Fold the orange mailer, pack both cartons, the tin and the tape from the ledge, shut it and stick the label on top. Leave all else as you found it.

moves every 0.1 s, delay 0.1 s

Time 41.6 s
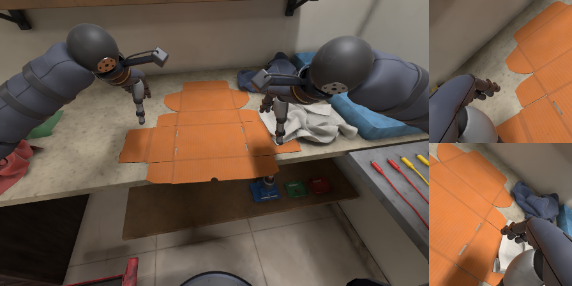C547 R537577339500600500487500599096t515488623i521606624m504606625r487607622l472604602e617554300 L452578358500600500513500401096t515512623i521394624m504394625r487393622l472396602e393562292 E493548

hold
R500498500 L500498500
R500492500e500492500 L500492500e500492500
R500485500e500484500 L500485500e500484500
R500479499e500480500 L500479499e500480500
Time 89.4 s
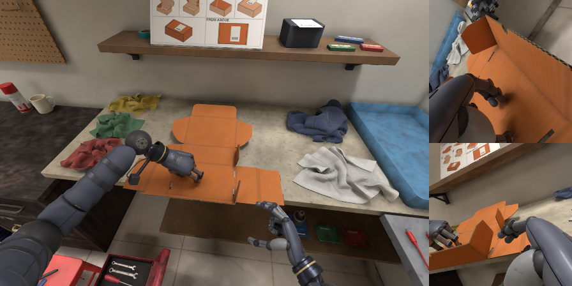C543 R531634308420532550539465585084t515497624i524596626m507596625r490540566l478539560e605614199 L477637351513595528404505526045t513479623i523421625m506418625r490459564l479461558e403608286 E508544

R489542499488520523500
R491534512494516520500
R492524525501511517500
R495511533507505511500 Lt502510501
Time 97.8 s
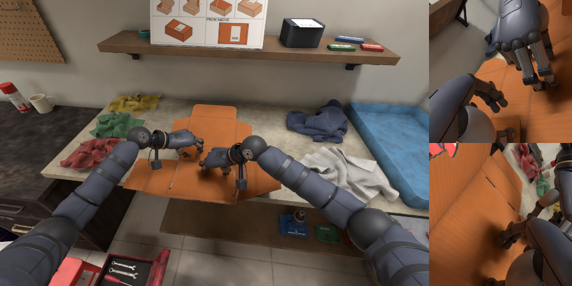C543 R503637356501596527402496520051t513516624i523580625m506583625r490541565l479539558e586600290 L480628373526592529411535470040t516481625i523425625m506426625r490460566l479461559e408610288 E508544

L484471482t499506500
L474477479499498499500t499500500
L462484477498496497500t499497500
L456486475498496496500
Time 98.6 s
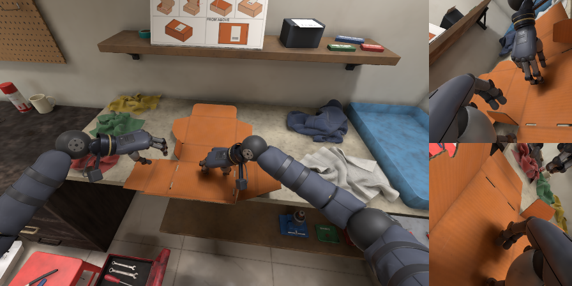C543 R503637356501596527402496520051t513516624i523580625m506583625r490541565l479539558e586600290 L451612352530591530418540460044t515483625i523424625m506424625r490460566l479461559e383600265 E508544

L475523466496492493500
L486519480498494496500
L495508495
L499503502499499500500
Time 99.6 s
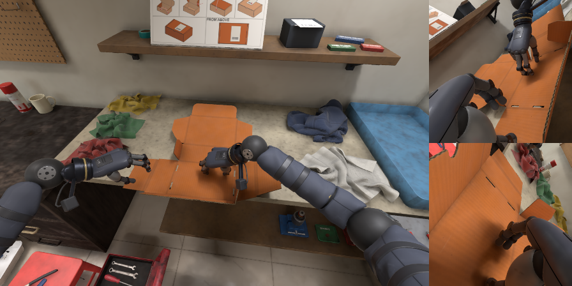C543 R503637356501596527402496520051t512516624i523580625m506583625r490541565l479539558e586600290 L441618340534590529425544451044t515483625i523424625m506424625r490460566l479461559e382603244 E508544

hold
hold
hold
L498516486498497497500
L499531472497494495500
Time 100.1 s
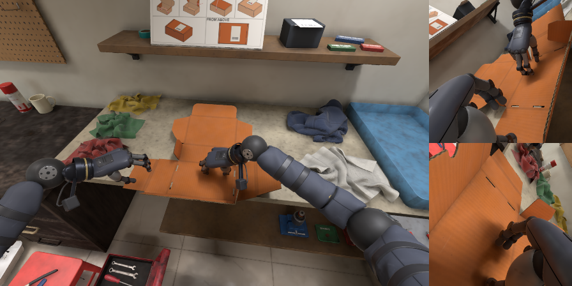C543 R503637356501596527402496520051t512516624i523580625m506583625r490541565l479539558e586600290 L442619341534590529425544451044t515483625i523424625m506424625r490460566l479461559e382603244 E508544

L512529474498495496500
L524519486
L525511502
L520504514500501500500
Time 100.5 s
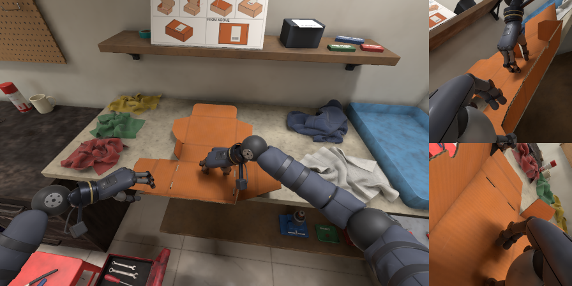C543 R503637356501596527402496520051t512516624i523580625m506583625r490541565l479539558e586600290 L446630331537588529431547445044t515483625i523423625m506424625r490460566l479461559e387608232 E508544

L513496521500506500500
L509490524500512500500
L511489524500514500500
L516489521500515500500
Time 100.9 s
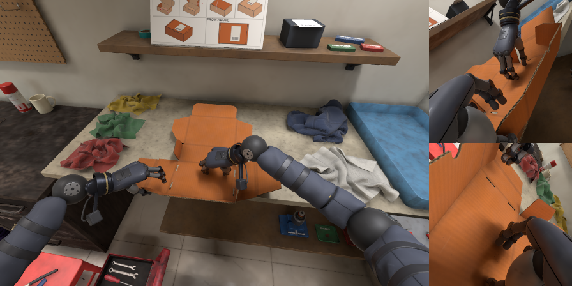C543 R503637356501596527402496520051t512516624i523580625m506583625r490541565l479539558e586600290 L453628338539588526426547452045t516484625i523424625m506424625r490460566l479461559e387610244 E508544

L521490516500515500500t499498499
L525493511500515500500t499497499
L527496505499515501500t499496499
L527499500499514502500t499496500
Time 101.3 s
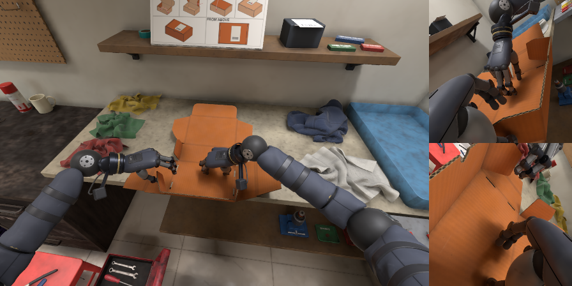C543 R503637356501596527402496520051t512516624i523580625m506583625r490541565l479539558e586600290 L462624344544588516417547470047t515485624i523424625m506424625r490460566l479461559e391610262 E508544

L526504495499513503500t500496500
L525507491499513503500t500496500
L521509488499511503500
L517511487500507503500
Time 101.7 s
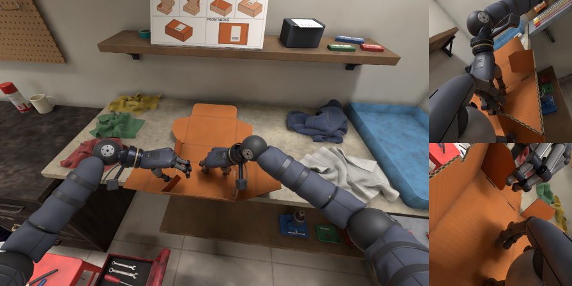C543 R503637356501596527402496520051t512516624i523580625m506583625r490541565l479539558e586600290 L473625341542590506410543488044t514482624i523423625m506424625r490460566l479461559e396611272 E508544

L513511487500504503500
L508510490499501503500t501502500i500498500m500497500
L499500503499500500500t502503500
L491490515500498497500t502505501i500497500m500496500
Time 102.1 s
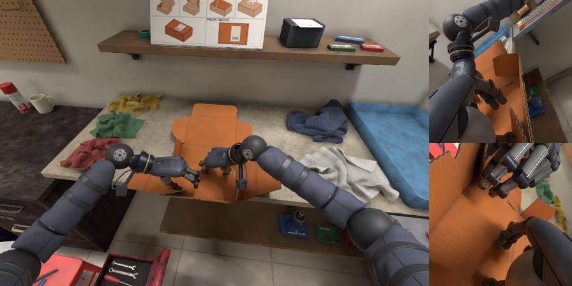C543 R503637356501596527402496520051t512516624i523580625m506583625r490541565l479539558e586600290 L479629336538592502408538494043t514481624i523423625m506423625r490460566l479461559e398612272 E508544

L484487520500493495500t502507501i500496500m500497500
L479488518500487495500t501506500m500497500
L475492514501485496500t500506500i500496500m500496500
L475495510501486497500t499503500
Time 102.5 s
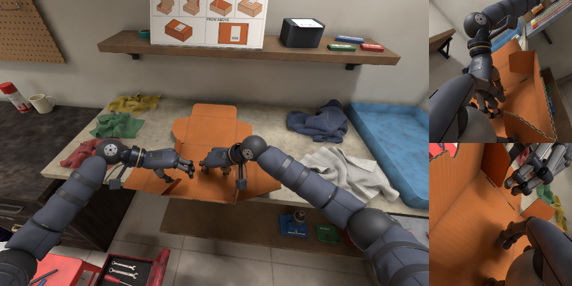C543 R503637356501596527402496520051t513516624i523580625m506583625r490541565l479539558e585600290 L473624342543590507411544485054t516488625i524419625m506419625r490460566l479461559e395611271 E508544

L485498506500491498500
Li500499500
L500501502
L500502501500500500500
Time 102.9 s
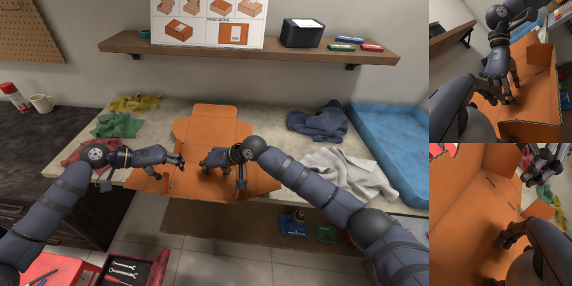C543 R503637356501596527402496520051t512516624i523580625m506583625r490541565l479539558e586600290 L466622345545588514416547473061t515491625i524416625m506416625r490460566l479461559e392610266 E508544

L500501501
hold
L499496503497498499500
L495485506490494495500
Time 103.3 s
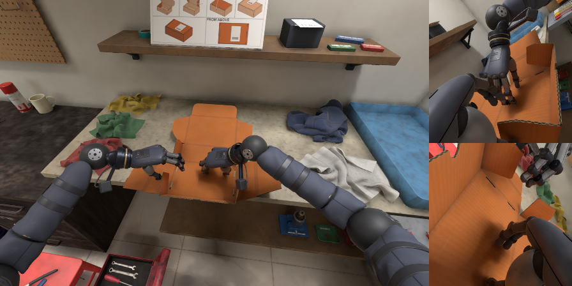C543 R503637356501596527402496520051t512516624i523580625m506583625r490541565l479539558e586600290 L466622345545588513416547471061t515491625i524416625m506416625r490460566l479461559e392610266 E508544

L491475510483490492500
L489470513478487490500
L491474518476486488500
L495487527475486488500
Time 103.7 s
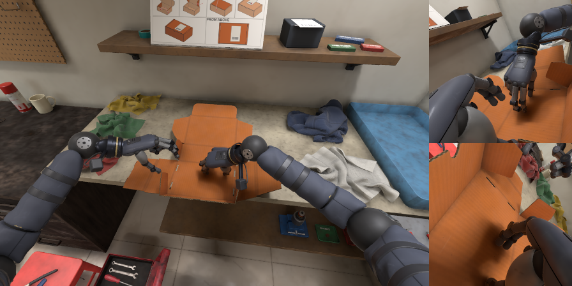C543 R503637356501596527402496520051t512516624i523580625m506583625r490541565l479539558e586600290 L462611349555583498429546447061t515491625i524416625m506416625r490460566l479461559e390607269 E508544

L500499533475485488500
L502504535475485488500
L502506535475485488500
L502506535476485488500
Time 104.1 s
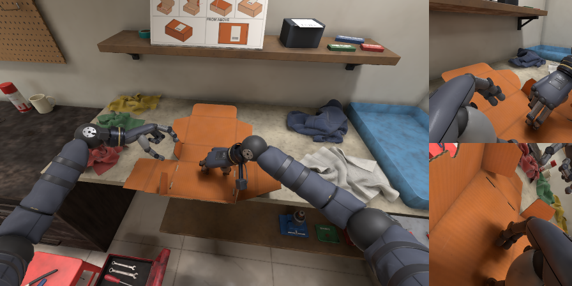C543 R503637356501596527402496520051t512516624i523580625m506583625r490541565l479539558e586600290 L462609362572567483452531418061t515491625i524416625m506416625r490460566l479461559e394606277 E508544

L503507534476486489500
L504509531477486489500
L504513526479487490500
L506521517481489492500
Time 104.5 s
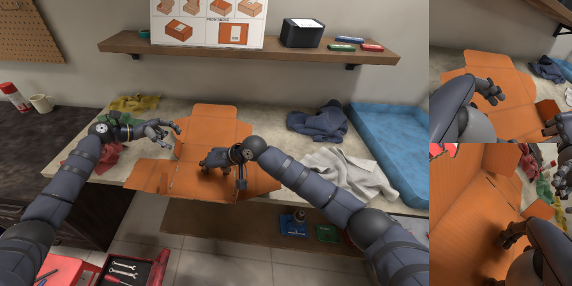C543 R503637356501596527402496520051t512516624i523580625m506583625r490541565l479539558e586600290 L464611375587546479474505404061t515491625i524416625m506416625r490460566l479461559e401606285 E508544

L508525509484490493500
L508525504487492494500
L505519498492494495500
L501508488497497495500
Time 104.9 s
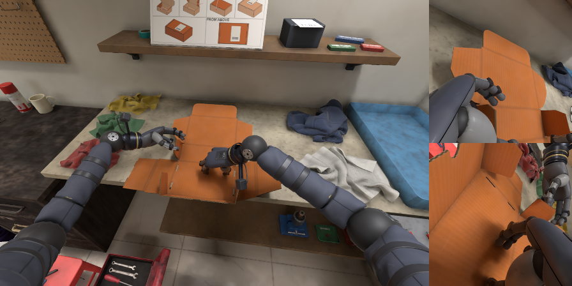C543 R503637356501596527402496520051t513516624i523580625m506583625r490541565l479539558e586600290 L468621378594530483487484402061t515491625i524416625m506416625r490460566l479461559e405610284 E508544

L497499479501498493500
L496495476504498488500
L497496475505499484500
L496498475502499483500m499504500
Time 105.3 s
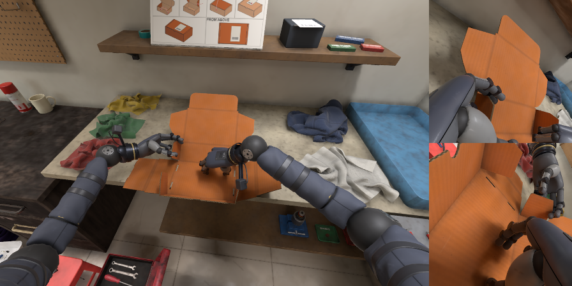C543 R503637356501596527402496520051t512516624i523580625m506583625r490541565l479539558e586600290 L467618368598515487488491401062t515491625i524416625m508413625r490460566l479461559e405617272 E508544

L496499475500499486500
L497501475499500493500m498505500e496507473
L498503477497500498500e489500477
L497505480494501500500m498504500
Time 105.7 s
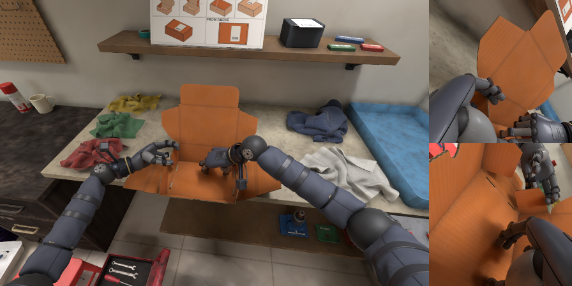C543 R503637356501596527402496520051t512516624i523580625m506583625r490541565l479539558e585600290 L465617359599502488489493401061t515491625i524416625m507415625r490460566l479461559e405621263 E508544

R502503499 L498505485494501500500m498503500
R502487496 L499504493
R500467492 Lm498502500
R499450489t500498500r500500501l500500501 L501502499
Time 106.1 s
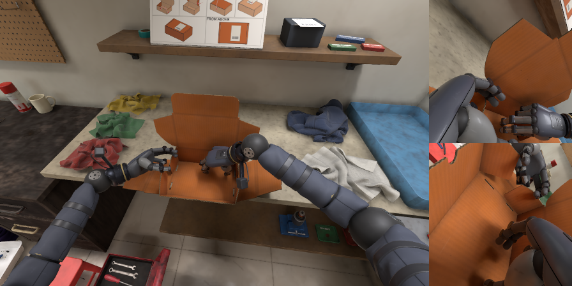C543 R503630354501596526402496520056t515512624i523583625m506583625r490541565l479539558e587597290 L464617353599501488488488401059t515491625i524416625m507418625r490460566l479461559e401620256 E508544

R496452480501501501500i500501500 Lm497500500
R489468466503501501500l500500501 Lm498499499
R484486454505502501500t500499500
R482500448506503502500 Lm498499500
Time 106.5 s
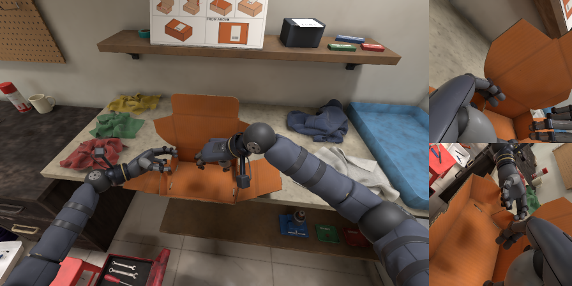C543 R500616343501595530402494521057t515511624i523583625m506583625r490541566l479539559e590594291 L464617353599501488488488401060t515491625i524416625m506418625r490460566l479461559e401620256 E508544

R481507447507503502500 Lm498498500
R480510448507502502500 L500502500
R482514456505502502500 Lm498499500
R485522471503501502500 Lm498499501
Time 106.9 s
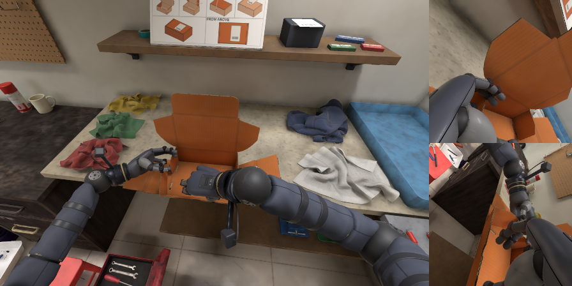C543 R492619320499592540404488524058t515510624i523583625m506583625r490541566l479539559e589604284 L464617353599501488488488401060t515491625i524416625m506416625r490460566l479461559e401620256 E508544

R488529486502501501500
R492530498
R496522505
R499507510
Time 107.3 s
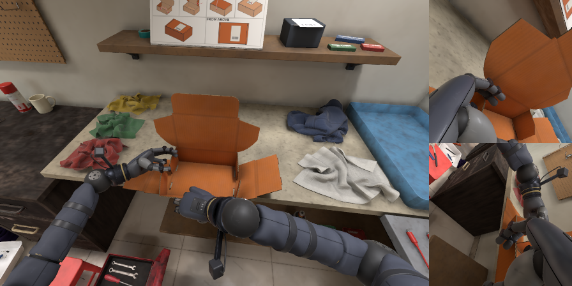C543 R487630315498591542404486525058t515510624i523583625m506583625r490541566l479539559e586612277 L464617353599501488488488401061t515491625i524416625m506416626r490460566l479461559e401620256 E508544

R501495512
R502491513497500500500
R502491514494500501500 L500504500500500500500
R501492514492499501500m500501500 L500506500504500500500
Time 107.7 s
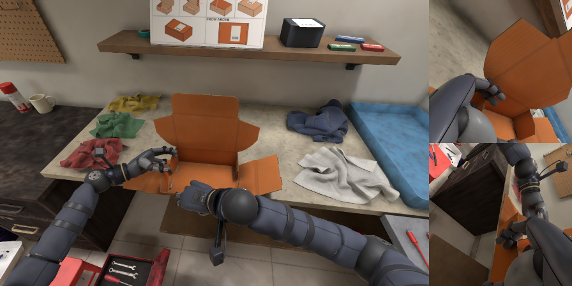C543 R487629320498592539404487526058t515510624i523583625m507583625r490541566l479539559e586610279 L464617353599501488488488401061t515491625i524416625m506416626r490460566l479461559e401620256 E508544

R501493514491500501500 L500507499508500500500
R502495513492500501500 L501508499509500499500
R502497511494500501500 L500508500509501499500
R501498506m499501501 L500508500509501499500m499499499
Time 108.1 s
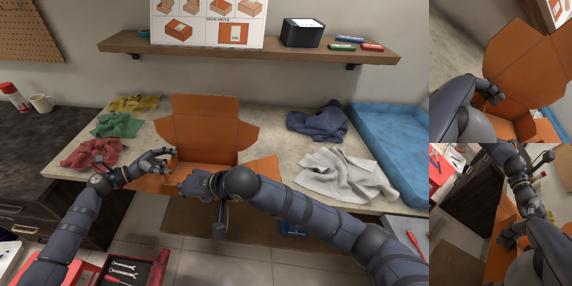C543 R488626325497596528404489526058t515510624i523583625m507583625r490541566l479539559e585606284 L464619353599501488488501401061t515491625i524416625m506416626r490460566l479461559e406623255 E508544

L500507500507500499500
L501505500503500500500
Rm499502500
Lt498498499i500501500m499501500
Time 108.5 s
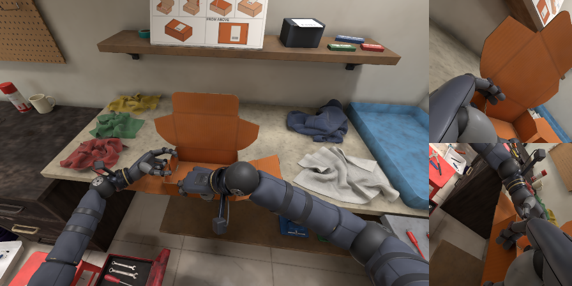C543 R488626326496596526404489527058t515510624i523583625m506583626r490541566l479539559e585605285 L464620352599502488488510401061t517491625i524416625m507414625r490460566l479461559e410625255 E508544

Lt498493499i500504500m499504500r500500499l500500499
R505497496499501501500t500496500i500504500m499506500 Lt499488499i500506500m499507500r500500497l500500497
R517489485498501501500m499507499 Lt498492500i500503500m499506500l501500497
R530484479495504504500m500504499 Lt498498500m499503500r500500497
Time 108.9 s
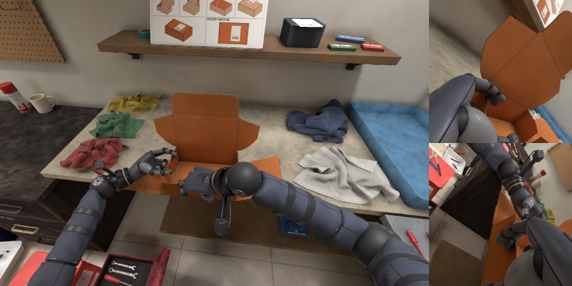C543 R492624322496597525405489528065t515508624i523586625m505588625r490541566l479539559e589605283 L464620352599502488488510401047t517482624i524421625m507418625r490460563l479461557e410625255 E508544

R543485487489511510500m501500500 Lt498503500i500498500m499500500r500500497l501499498
R550488499484517515500m501498500 Lt498505500i500497500m499499500l500500498
R551490506482519516500 Lt498505500r499499498l500499499
R549491508482519517500m500499500 Li500498500m499499500r499499500
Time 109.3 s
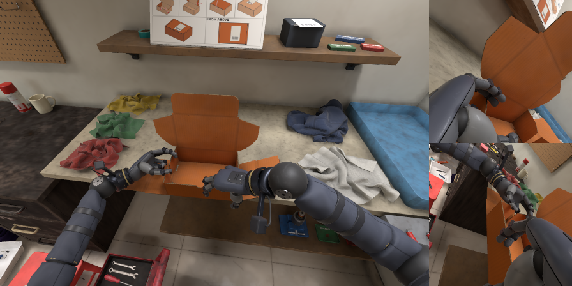C543 R509618319482598510414480548066t515506624i523587625m506588625r490541566l479539559e602605273 L464620352599502488488510401051t518484624i524418625m507417625r490460560l479460555e410625255 E508544

R549492508482519517500 Lt497504500r500500501l500500501
R549492508481519517500 Lr500500502l500501502
R549492508481519517500 Lr500500502
R549493508482519517500 Li500499500r500500502l500500502
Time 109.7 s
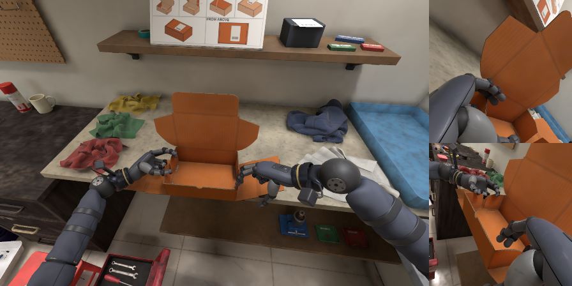C543 R530614322457590492439478576066t515506624i523587625m506587625r490541566l479539559e618601257 L464620352599502488488510401055t518487624i524417625m507416625r490459562l479460556e410625255 E508544

R549493507482519517500
R549494507482519517500 Lt497502500r500500501
R548495508481518517500 Lr500500501
R543502511482518516500 Ll501501501
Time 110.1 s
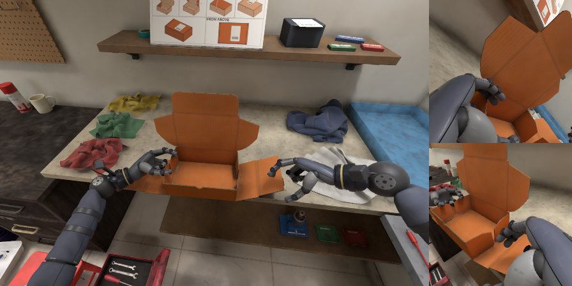C543 R551610325432572486469490594066t515506624i523587625m506587625r490541566l479539559e628594241 L464620353599502488488510401056t518487624i524416625m507416625r490459564l478460557e410625255 E508544

R532517519483518516500 Lt497502500
R520529526484517515500
R506534528487513512500e487519512
R492530524491509508500
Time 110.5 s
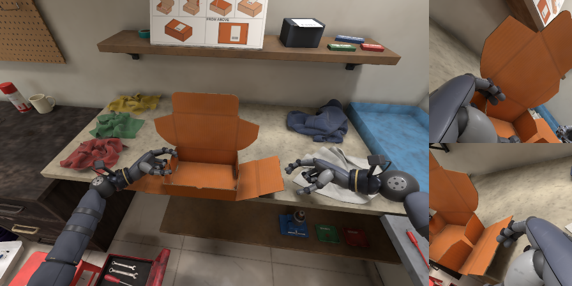C543 R563617334414550490495510599066t515506624i523587625m506587625r490541566l479539559e628595237 L464620353599502488488509401057t518488625i524416625m507415625r490459564l479461558e410625255 E508544

R480517515495505504500
R477507506
R486502502 Lr500500501
hold
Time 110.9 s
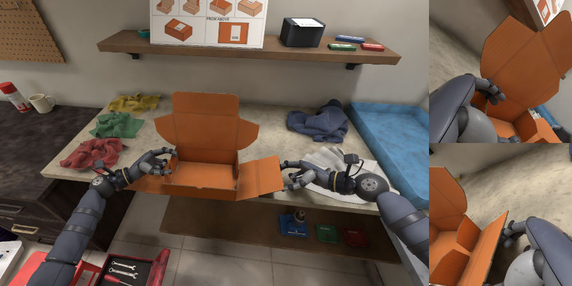C543 R555624339411544492500517599066t515506624i523587625m506587625r490541566l479539559e623601242 L464620352599502488488510401057t518488625i524416625m507415625r490459564l479461558e410625255 E508544

hold
hold
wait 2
R500499499
hold
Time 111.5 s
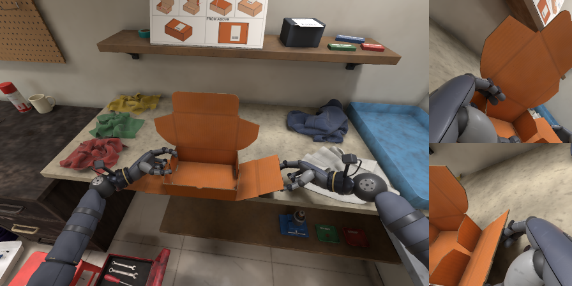C543 R555624340411545493500517599066t515506624i523587625m506587625r490541566l479539559e623601243 L464620352599502488488510401057t518488625i524416625m507415625r490460565l479461559e410625255 E508544

hold
hold
R494497502511497499500
R488493503522493498500
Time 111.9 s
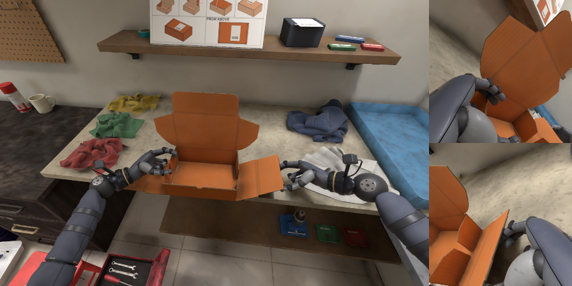C543 R554623340411546494498510599066t515506624i523587625m506587625r490541566l479539559e622602242 L464620352599502488488509401057t518488625i524416625m507415625r490460565l479461559e409625255 E508544

R486492504525491497500
R487492505525491497500
R487493504525491497500
R486493504526491497500
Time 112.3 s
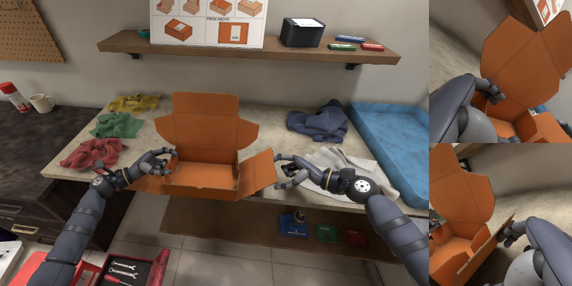C543 R549620341413550500486477596066t515506624i523587625m506587625r490541566l479539559e616608242 L464620352599502488488509401058t518488625i524416625m507415625r490460565l479461559e410625255 E508544

R484494505526492498500
R483497506526493500500i501500500
R481499506526493501500
R479501507526493501500
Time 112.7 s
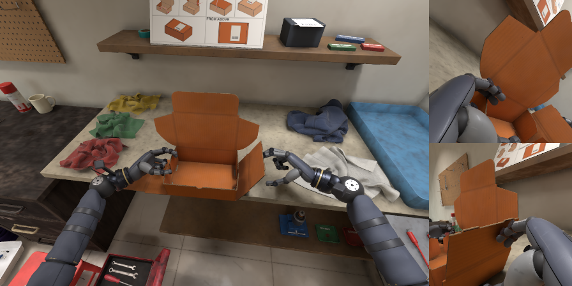C543 R541618344414549511474438574066t515506624i524587625m506587625r490541566l479539559e601620246 L464620352599502488488509401058t518488625i524416625m507415625r490460565l479461559e409625255 E508544

R478501508524493500500
R477501508522494498500
R475501507516495494500
R472500506509496490500
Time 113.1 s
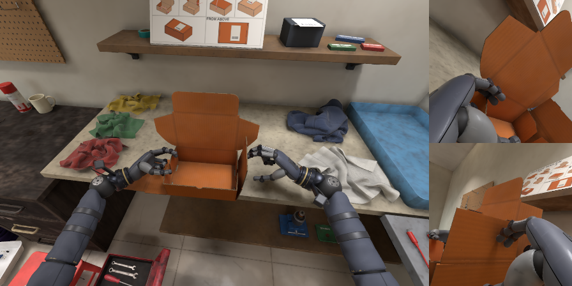C543 R532618347413546518468420550066t515506624i524587625m506587625r490541566l479539559e590624251 L464620352599502488488509401058t518488625i524416625m507415625r490460565l479461559e410625255 E508544

R473500505503498486500e506492513
R476501503499500483500e515488512
R479503501495503479500
R481503499492504477500t500501500i500499500m500499500
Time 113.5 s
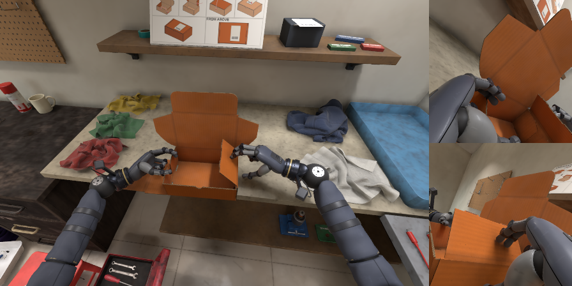C543 R521619349425564517449428547066t515506624i524587625m506587625r490541566l479539559e591621257 L464620352599502488488510401058t518488625i524416625m507415625r490460565l479461559e409625255 E508544

R486503499495502476500i500499500
R489505501499498475500
R491506502502494475500t500506500i499497500m500497500
R492506502504492475500t501513500i499493500m500494500r500500497l500500498
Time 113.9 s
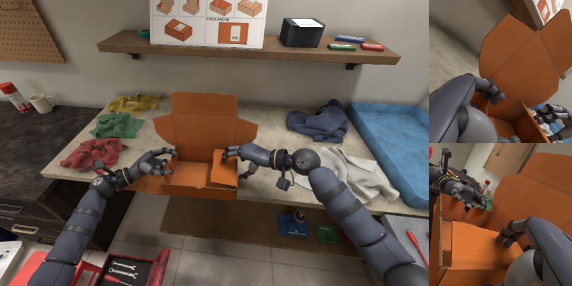C543 R517621349454588515427453550064t515507624i524586625m506586625r490541566l479539559e599612266 L464620353599502488488510401058t518488625i524416625m507415625r490460565l479461559e410625255 E508544

R493506502505491475500t501523498i499488500m500489499l501500497
R493505501505492476500t500497500i500501500m501499501r500500501l500500501
R495503501503495485500t499493500l500500502
Rt499491500i501507500m501504501
